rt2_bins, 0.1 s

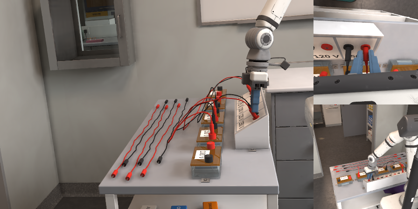R 360 226 129, 10 11 -99, -19 98 9, 12. Camera 351 1624 516, 22 -94 -25, -97 -21 -9

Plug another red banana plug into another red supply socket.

0 128 128 128 128 128 128 194
